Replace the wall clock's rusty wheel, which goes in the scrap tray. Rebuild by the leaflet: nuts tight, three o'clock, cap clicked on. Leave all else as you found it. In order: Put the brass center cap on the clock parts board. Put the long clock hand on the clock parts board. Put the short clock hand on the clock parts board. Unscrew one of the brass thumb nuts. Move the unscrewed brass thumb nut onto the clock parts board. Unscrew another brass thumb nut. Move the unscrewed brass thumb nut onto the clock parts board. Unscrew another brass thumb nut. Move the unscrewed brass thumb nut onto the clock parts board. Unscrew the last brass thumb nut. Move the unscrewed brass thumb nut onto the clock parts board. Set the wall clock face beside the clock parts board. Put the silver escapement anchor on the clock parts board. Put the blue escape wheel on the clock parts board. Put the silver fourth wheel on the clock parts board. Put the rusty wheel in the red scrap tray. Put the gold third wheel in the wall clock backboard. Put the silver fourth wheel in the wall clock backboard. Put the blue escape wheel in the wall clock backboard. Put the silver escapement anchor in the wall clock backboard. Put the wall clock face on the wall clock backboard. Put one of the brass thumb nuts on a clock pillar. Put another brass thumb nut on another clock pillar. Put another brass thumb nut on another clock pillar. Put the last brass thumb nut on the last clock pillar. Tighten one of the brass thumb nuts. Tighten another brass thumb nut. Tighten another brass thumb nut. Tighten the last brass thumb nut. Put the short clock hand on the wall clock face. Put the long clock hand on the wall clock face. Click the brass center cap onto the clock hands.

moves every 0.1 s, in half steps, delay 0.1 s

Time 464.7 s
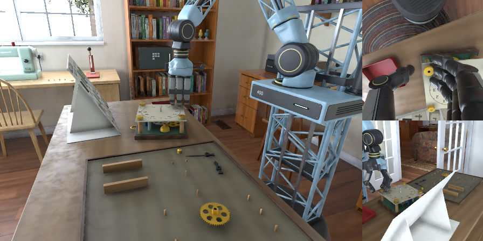C522 R500573492500600500490500400043t500469676i530529678m500536679r470529678e566423533

Rm500487497
Rm500486497
Rm500484497
Rm500483496
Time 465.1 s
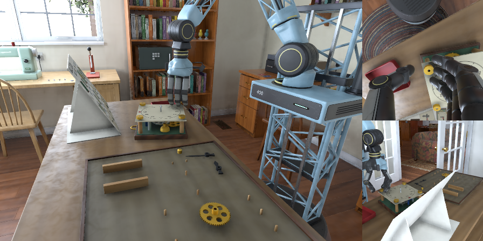C522 R500573492500600500482500402043t500469676i530529678m500536679r470529678e566423532

R494506498m500482496
R492506492m500481495
R491508485m500481495
R491508483i500499500m500488497
R493506488t500504500i500496500m500499500r500496500
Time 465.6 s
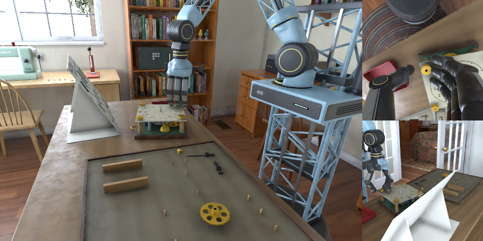C522 R499574490500600501482501402036t500469676i530529678m500528678r470529678e564423531

Rt500507500i500492500m500505501r500493500
Rt500510500i500490500r500490500
R496504500t500505500i500495500r500496500
Rt500505500i500495500r500495500
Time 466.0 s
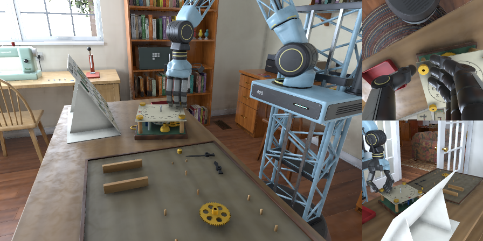C522 R499574489500600501482501402030t500475676i530523678m500528678r470523678e563424531

Rt500501500i500499500m500498500r500499500
Rt500504499i500498500m500497500r500498500
Rt500507498i500497499m500495500r500498499
Rt500507497m500496499
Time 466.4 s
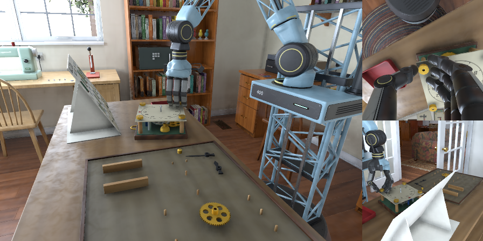C522 R499574489500600501482501402026t500478676i530519678m500528678r470520678e563424531

Rt500507497i500496499m500496499r500497499
Rt500507498
Rr500498500
R496502496498496500500
R496502496498490500500m500497500r500499500
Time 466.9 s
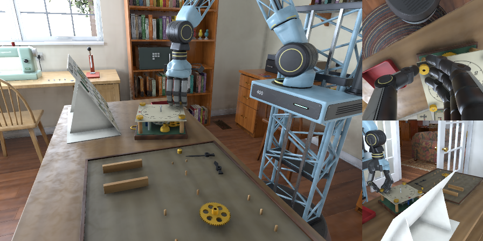C522 R499574489500600501482501402021t500480675i530515677m500525677r470517677e563424531

R496502496500474500500r500499500
R496502496500456500500i500499500m500496500
Rt500507498m500496499r500499500
R498504496500500500500
